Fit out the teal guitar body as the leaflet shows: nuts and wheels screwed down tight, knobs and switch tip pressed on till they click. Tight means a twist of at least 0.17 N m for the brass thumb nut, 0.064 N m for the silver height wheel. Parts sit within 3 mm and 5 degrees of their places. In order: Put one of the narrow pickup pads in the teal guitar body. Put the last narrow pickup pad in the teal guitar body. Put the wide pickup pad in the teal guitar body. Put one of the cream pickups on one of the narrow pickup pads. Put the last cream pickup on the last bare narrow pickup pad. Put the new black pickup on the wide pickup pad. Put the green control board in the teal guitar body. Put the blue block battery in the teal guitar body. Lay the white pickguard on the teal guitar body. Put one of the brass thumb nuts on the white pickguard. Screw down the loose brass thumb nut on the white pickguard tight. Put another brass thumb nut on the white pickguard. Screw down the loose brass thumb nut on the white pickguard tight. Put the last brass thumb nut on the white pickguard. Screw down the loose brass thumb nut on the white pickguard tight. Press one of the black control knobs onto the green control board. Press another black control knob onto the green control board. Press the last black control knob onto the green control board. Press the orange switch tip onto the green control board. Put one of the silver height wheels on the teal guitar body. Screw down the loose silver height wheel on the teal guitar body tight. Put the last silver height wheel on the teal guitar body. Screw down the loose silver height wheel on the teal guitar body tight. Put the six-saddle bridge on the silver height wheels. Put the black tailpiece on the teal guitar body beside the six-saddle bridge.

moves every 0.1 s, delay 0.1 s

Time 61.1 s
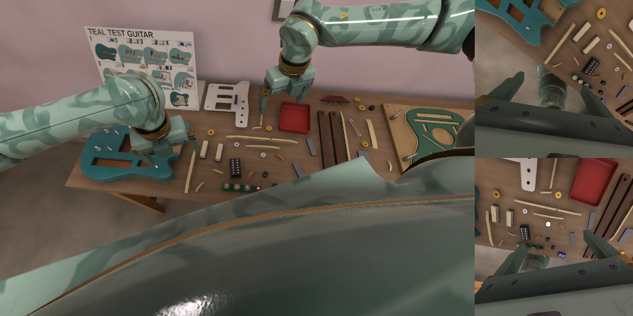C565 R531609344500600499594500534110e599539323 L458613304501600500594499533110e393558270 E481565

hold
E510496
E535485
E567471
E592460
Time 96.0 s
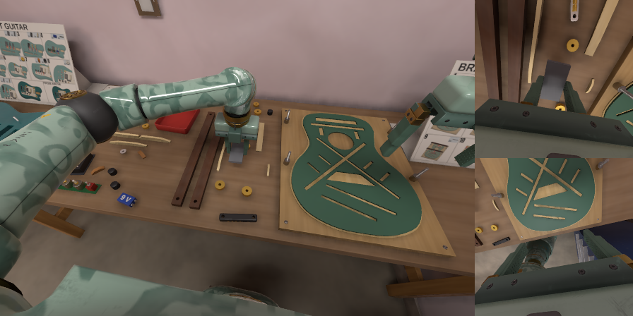C553 R579562300500600499599500484110e630522252 L500610342501600501599500486040e430553315 E510552

L447486513e459495491
L443494514e459499488
L443499515
L444500515
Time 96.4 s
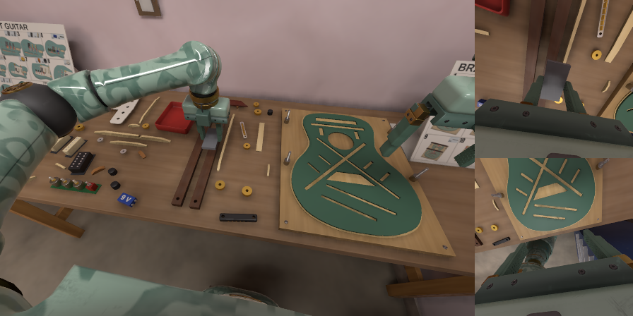C553 R579563300500600499599500484110e631522252 L478600347501600500599499486040e414549312 E510552

L444500514
L443499514
L444499514
L444499514
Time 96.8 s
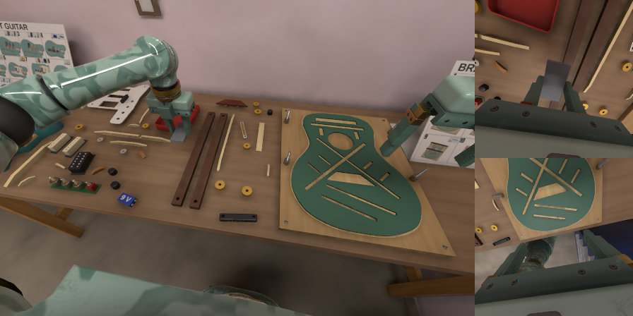C553 R579563300500600499599500484110e631522252 L456600353501600500599499486040e399549305 E510552

L445499515
L444500515
L445500514
L449499513
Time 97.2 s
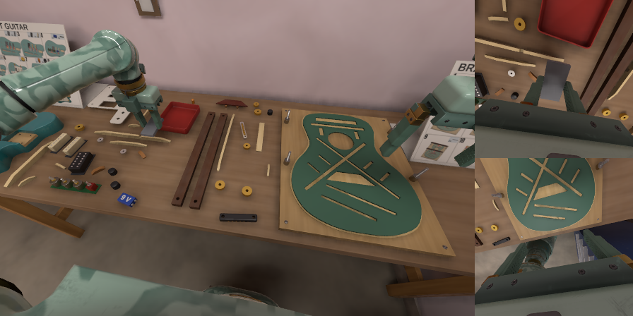C553 R579563300500600499599500484110e631522252 L432600359500600500599499486040e391549298 E510552

L460499510
L472499507
L486499504
hold
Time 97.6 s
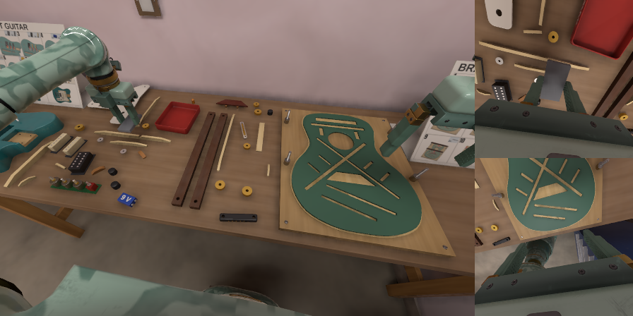C553 R579563300500600499599500484110e631522252 L412600364500600500599500486040e388548296 E510552

L500500500500501500500
hold
L500500499500500500500
hold
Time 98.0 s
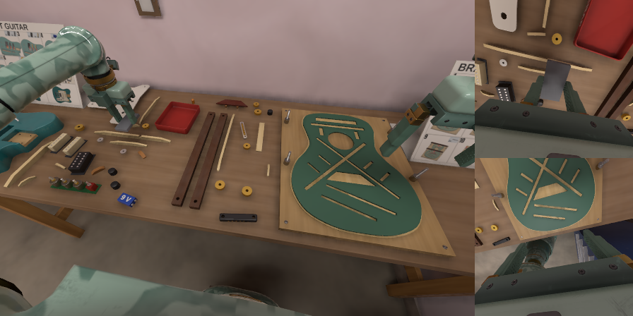C553 R579563300500600499599500484110e630522252 L410600365500600500599500485040e387548296 E510552

hold
B500502500
B499506500
B498511500
B498516500
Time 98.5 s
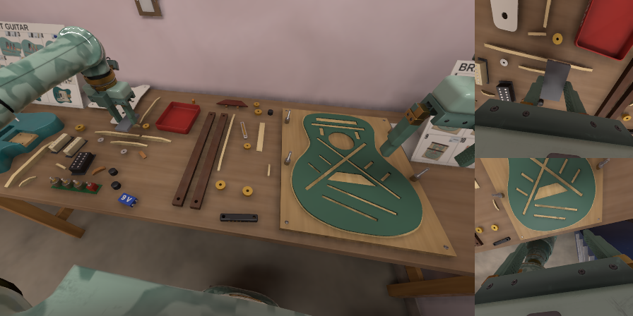C553 R579563300499600499599500484110e630522252 L410600365500600500599500485040e387548296 E510552

B497521500
B496526500
B495530500
B495534500
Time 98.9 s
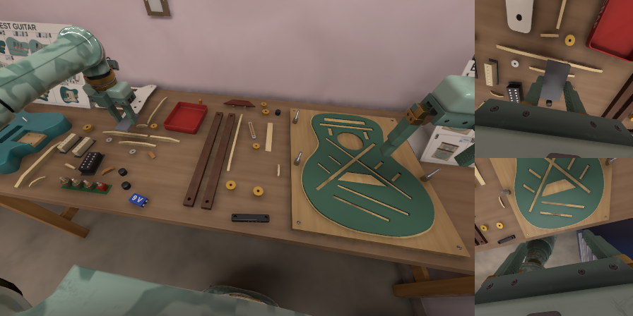C553 R579563300499600499599500484110e630522252 L410600365500600500599500485040e387548295 E510552

B495538501
B494541501
B493544500
B493548500
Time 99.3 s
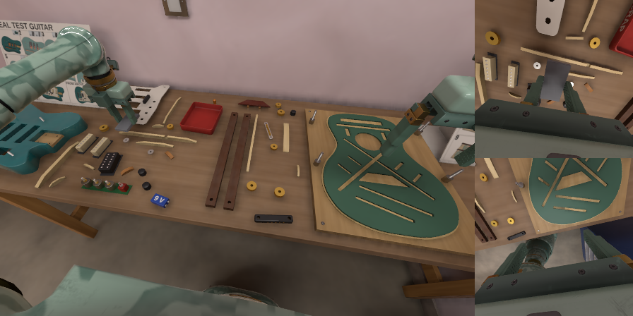C553 R579563300500600499599500484110e628522252 L410600365500600500599500485040e385548296 E510552

B493550500
B493553500
B492554501
B492556501
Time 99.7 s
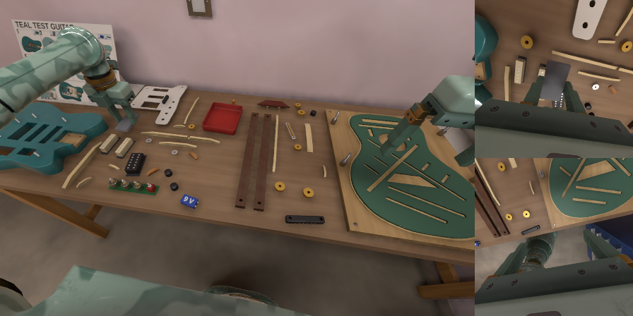C553 R579563300500600499599500484110e630522252 L410600365500600500599500485040e387548296 E510552

B492557500
B492556500
L501499500 B491557500
B491556501
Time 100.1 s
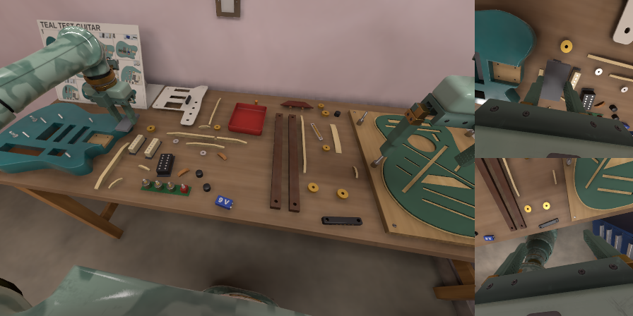C553 R579563300500600499599500484110e630522252 L410600365500600500599500485040e387548296 E510552

B492556501
B492555500
B492554500
B493551500
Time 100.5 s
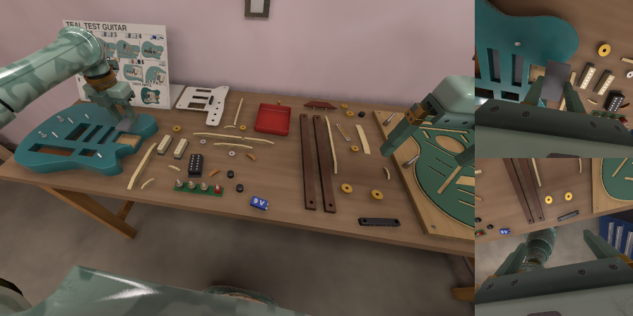C552 R579562300500600499599500484110e628522252 L411600365500600500599500485040e385548296 E510552

B493549501
B493547501
B494544500
B494541500
